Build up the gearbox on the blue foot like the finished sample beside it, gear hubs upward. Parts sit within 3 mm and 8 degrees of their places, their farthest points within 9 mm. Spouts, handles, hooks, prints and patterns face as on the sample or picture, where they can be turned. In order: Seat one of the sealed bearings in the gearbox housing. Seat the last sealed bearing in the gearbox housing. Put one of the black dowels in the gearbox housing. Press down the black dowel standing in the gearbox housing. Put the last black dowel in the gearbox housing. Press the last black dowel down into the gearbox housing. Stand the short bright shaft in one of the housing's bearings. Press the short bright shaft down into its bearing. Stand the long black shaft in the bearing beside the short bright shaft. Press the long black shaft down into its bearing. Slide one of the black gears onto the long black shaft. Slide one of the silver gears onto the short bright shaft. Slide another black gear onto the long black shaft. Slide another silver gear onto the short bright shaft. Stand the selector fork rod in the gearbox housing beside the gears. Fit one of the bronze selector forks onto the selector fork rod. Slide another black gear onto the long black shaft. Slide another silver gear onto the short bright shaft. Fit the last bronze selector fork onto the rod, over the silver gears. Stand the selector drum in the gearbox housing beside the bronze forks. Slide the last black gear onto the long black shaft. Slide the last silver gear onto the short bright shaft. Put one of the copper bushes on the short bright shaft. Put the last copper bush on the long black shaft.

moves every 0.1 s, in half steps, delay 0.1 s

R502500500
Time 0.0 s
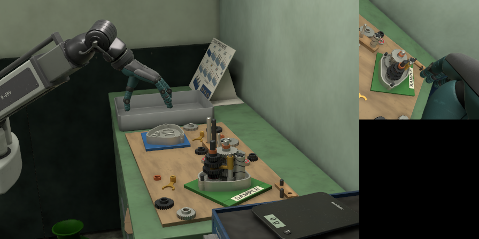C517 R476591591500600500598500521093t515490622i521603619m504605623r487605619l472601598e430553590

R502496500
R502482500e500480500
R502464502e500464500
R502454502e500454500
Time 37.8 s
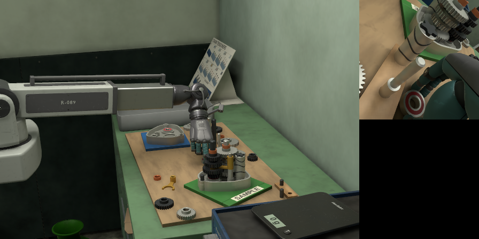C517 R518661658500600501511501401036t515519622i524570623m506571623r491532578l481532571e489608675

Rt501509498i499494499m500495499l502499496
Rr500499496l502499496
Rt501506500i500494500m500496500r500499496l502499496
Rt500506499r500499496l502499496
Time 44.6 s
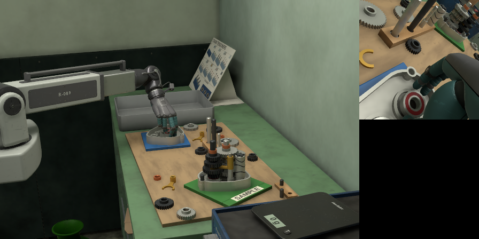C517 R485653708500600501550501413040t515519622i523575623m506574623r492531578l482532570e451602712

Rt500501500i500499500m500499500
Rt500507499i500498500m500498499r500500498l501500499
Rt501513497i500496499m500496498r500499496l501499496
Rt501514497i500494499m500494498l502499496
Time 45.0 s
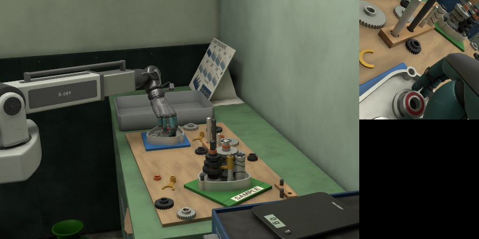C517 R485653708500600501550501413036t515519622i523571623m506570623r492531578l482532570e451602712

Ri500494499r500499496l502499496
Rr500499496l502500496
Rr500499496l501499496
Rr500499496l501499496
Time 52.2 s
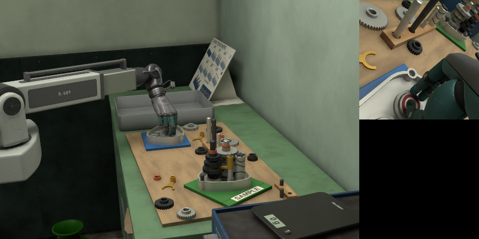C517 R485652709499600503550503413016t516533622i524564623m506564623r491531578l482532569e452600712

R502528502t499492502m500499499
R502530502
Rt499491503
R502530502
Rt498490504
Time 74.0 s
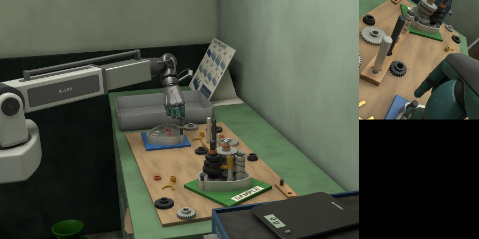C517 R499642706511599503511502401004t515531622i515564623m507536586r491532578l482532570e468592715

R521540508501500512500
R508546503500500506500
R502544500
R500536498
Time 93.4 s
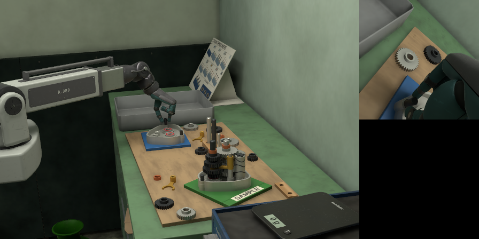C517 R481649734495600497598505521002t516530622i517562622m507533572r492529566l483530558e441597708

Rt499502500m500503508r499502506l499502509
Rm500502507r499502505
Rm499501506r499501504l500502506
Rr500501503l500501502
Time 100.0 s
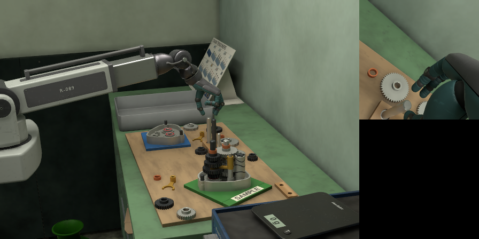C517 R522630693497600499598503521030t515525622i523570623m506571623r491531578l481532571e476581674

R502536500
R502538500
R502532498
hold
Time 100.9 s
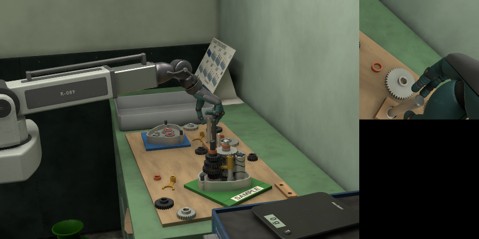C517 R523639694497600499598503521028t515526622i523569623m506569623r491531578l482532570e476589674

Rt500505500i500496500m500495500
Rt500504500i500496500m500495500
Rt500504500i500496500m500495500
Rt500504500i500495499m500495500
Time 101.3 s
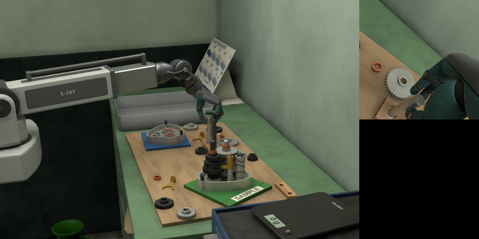C517 R523639694497600499598503521016t515532622i523564623m506563623r491531578l482532570e476589674

Rt500505500i500495499m500495500
hold
Rt500502498i500501500m500499499
Rt501507497i499499500m500498499r500500497l501500499
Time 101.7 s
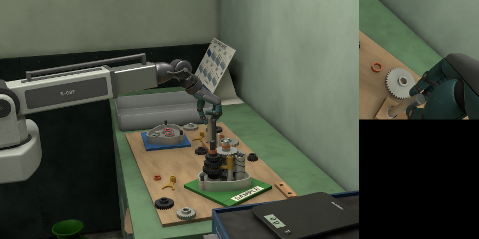C517 R523638694497600499598503521010t515534623i524561622m506559623r491531578l482532570e476589674

Rt501512495i499496499m500495497r501499496l502499496
Rt501508497i499496499m500497498r501499496
Ri499495499m500496498r500499496l502499496
Rt500507498r500499496l501499496
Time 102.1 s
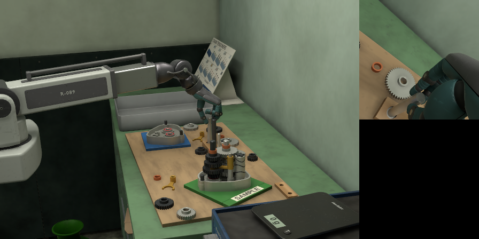C517 R523639694497600499598503521009t516536621i523562623m506559622r492530575l483531567e476589674

Rr500499496l501499496
Rr500499496l501499496
R502490500r500499496l501500496
R502472500t501508497m500497499r500499496
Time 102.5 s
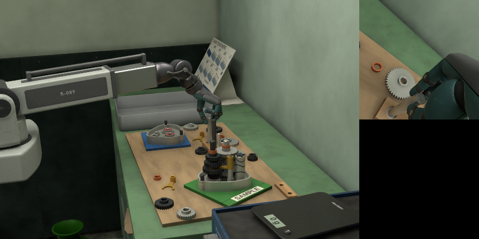C517 R523638694497600499598503521009t515536622i523561623m506558622r492529571l483530562e476589674

R500454498r500499496l501500498
R498442498r500499496l500500498
R484436505500504500500t501509497i500495499m500496499r500500496
R459434517500508500500t501511496m500495498l500501499
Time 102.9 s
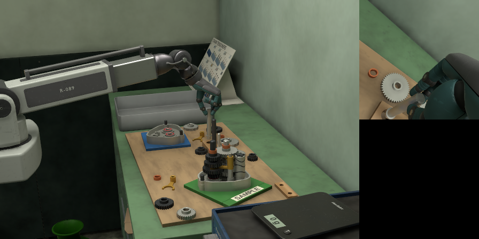C517 R522628694497600499598503521009t515536622i523561623m506558622r492528567l483530558e475581674

R434446527500510500500t502512496i499494499
R418472532500512502500r500501497
R410494537500514502500t502513495i499493498m499494497
R409500539500516500500i499493498m499494498
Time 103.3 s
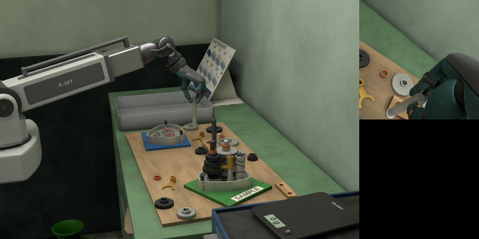C517 R507619700497600500599503512008t516536622i523561622m506558622r492529565l483531557e463573680

R414506536500514500500
R424514532500512502500
R445526522500510502500
R471536510
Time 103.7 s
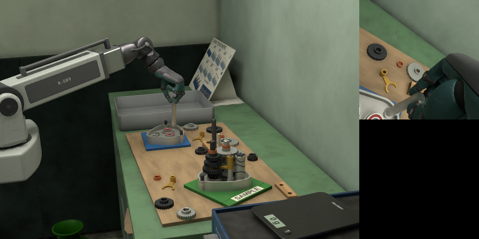C517 R489622708497600500600503502007t516537621i524561623m505556622r492529564l483531557e445575688

R490534503500502502500t501512496i498491498m501497499
R498516500
hold
hold
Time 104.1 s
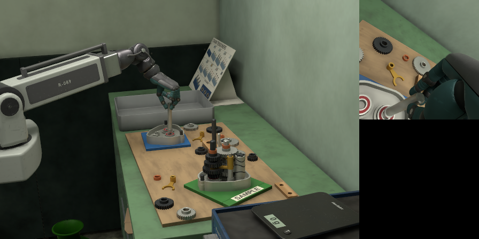C517 R486627709497600500600503500007t516537622i524561623m506556622r492529564l483531557e441580689

hold
R500500498498500496500
R496500500495500492500
R496500500496500494500
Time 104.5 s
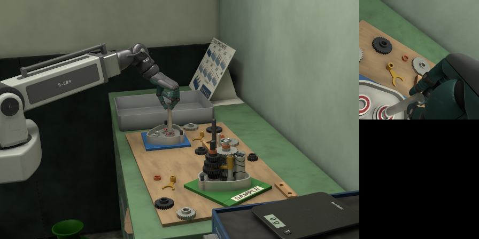C517 R485628709499600499600501500007t516536622i524560622m506556622r492529564l483531557e441580690

hold
hold
hold
R500504498
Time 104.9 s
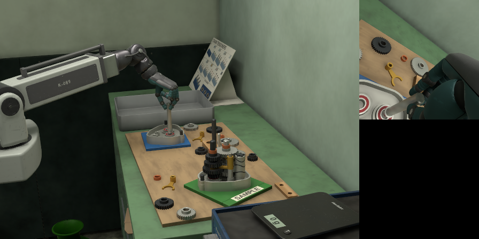C517 R485628709500600497600500500007t516536622i524560622m506556622r492529564l483531557e439581691

R500510498
R502512498
R502508498
hold
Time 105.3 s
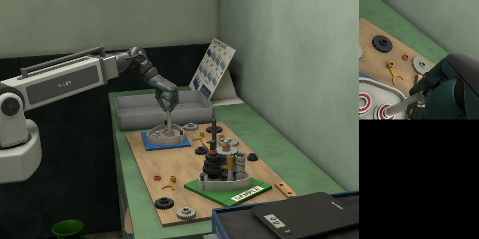C517 R485630709500600497600500500007t516536622i524560622m506556622r492529564l483531557e439582690

R502502498
hold
hold
R502504500
R502506498
R502506498
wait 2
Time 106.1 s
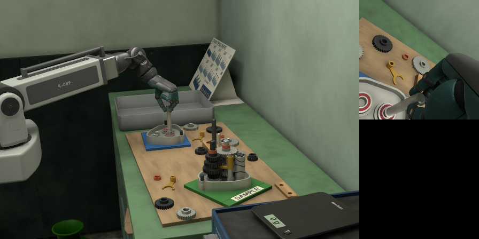C517 R485630709500600497600500500007t515536622i524560622m506556622r492529564l483531557e439583690

Rt501507498i499496499m500499499r500500499
Rt500499500i500501500m500501500r500500501l499500500
Rr499500500l500500499
Rr500500499l501500500
Rt500499500i500501500m500501500r500500499l501500500
Rm500502500
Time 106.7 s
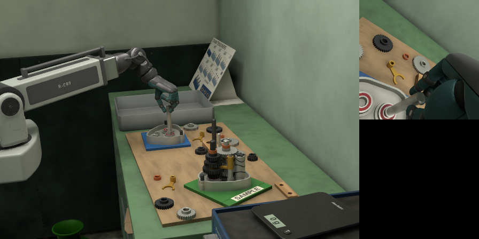C517 R485631709500600497600500500010t515534622i524562623m506557622r492529564l483531556e439583690

Rt500495499i500505500m500506500r500500501l500500501
Rt500492499i500508500m500513500r499501507l500500506
Rt500492500i500508500m500511501r499501506l500500510
Ri500504500l500500506
Rr500501503l500500506
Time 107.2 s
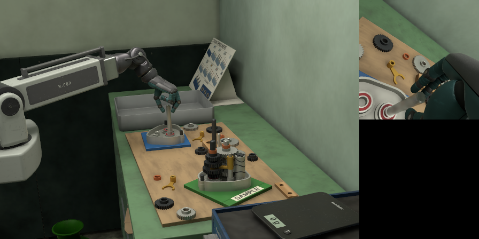C517 R485631709500600497600500500026t515528621i524569623m506568622r492529570l483531561e439583690

Rr500501503l500500505
R502492498
R504476498r500501503
R504464498r500501503l500501502
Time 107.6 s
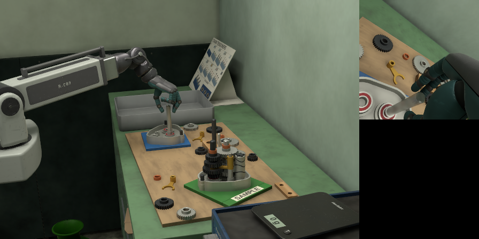C517 R485630709500600497600500500030t515525622i524570623m506570623r492531575l482530567e439583690

R502460498l500501502
R502470498
Rl500501502
hold
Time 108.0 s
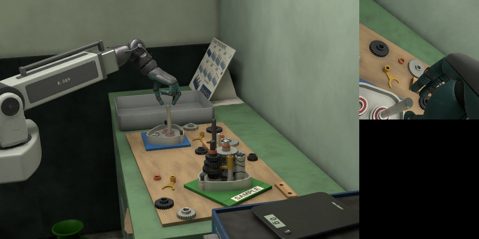C517 R485622709500600497600500500030t515525622i524570623m506570623r492532577l482531569e439576690

hold
R489500519502500502500
R479502538504500506500
R479512538504500506500
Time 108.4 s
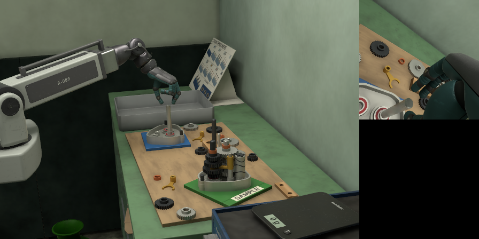C517 R484622711500600498600500500030t515525622i524570623m506570623r492532578l482532570e438576692

R482528527
R491542515502500502500
R498548502
R502540498
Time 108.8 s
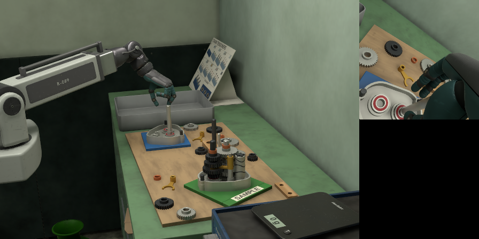C517 R479628717497600500600503500030t515525622i524570623m506570623r492532578l482532570e436580696

R504528498
R504520498
R504520496
R504526498r499499500
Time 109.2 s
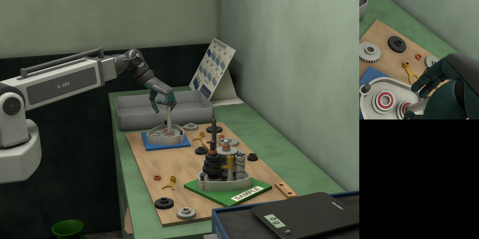C517 R480634717498600500600502500030t515525622i524570623m506570623r492532578l482532570e436585696

R502530498
R500534500
R500536500
R504502500500500500500
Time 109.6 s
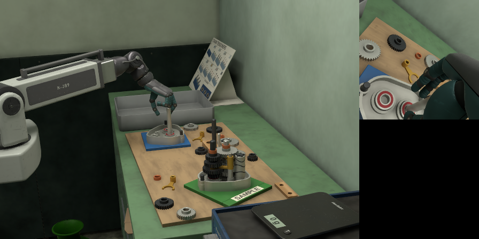C517 R480636717499600498600501500030t515525622i524570623m506570623r491531578l482532570e436587697

hold
hold
hold
hold
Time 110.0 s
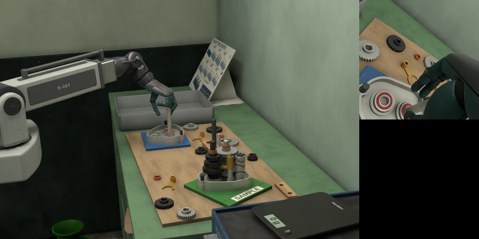C517 R480636717500600497600500500030t515525622i524570623m506570623r491531578l482532570e435587697

R500494498504500506500r501500499
R500484500505500508500
R502474500
R502468498502500502500
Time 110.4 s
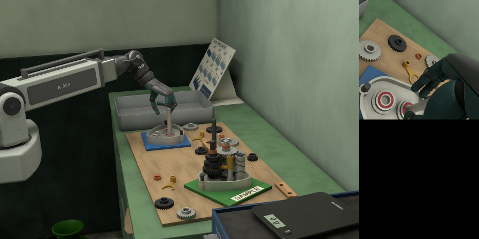C517 R480634717497600499600503500030t515525622i524570623m506570623r492531578l482532570e436586696

R502480498
R502494498
hold
hold
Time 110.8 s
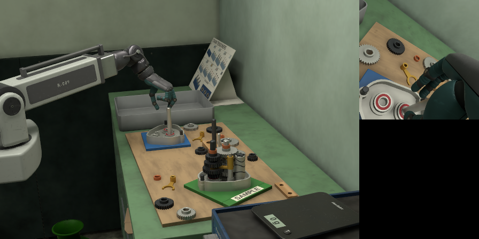C517 R480630717497600500600503500030t515525622i524570623m506570623r492531578l482532570e437582696

R506476496i500501500m500501500
R513454491
R534450471
R557458454
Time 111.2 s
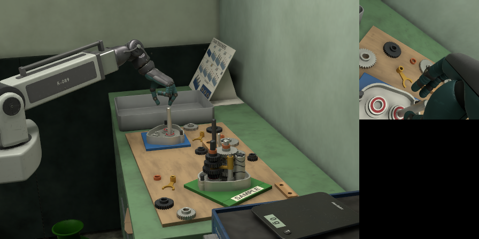C517 R482624716497600500600503500030t515525622i524571623m506571623r492531578l482532570e437578696

R570482441
R577502434
R581514432
R583516432
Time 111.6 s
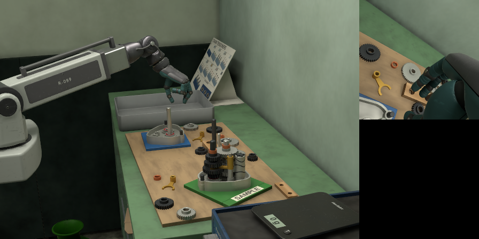C517 R497621703496600500600504500031t515525622i524571623m506571623r492531578l482532570e450574686

R583516430
R581516430
R577514434
R575514436
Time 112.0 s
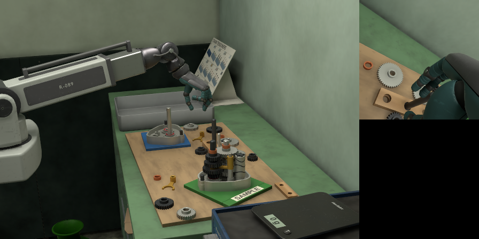C517 R514624688496600500600504500031t515525622i524571623m506571623r492531578l482532570e465576675

R560510447
R543508463
R523504480
R508502493
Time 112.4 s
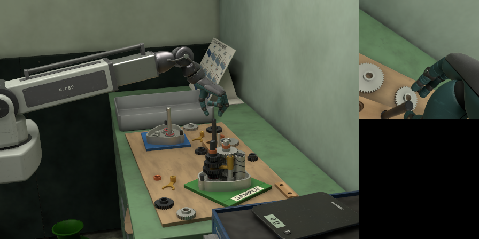C517 R526626678496600500600504500031t515525622i524571623m506571623r492531578l482532570e477578666

hold
hold
R500512500
R500524498
R500528498
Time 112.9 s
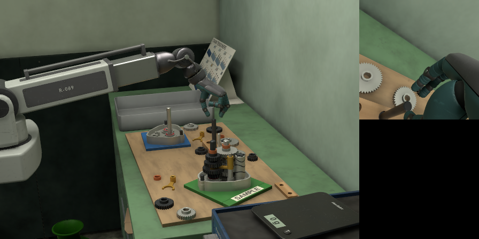C517 R526627678497600500600503500031t515525622i524571623m506571623r492531578l482532570e478579666

R502530498
R502528500
R502522498
R500512498
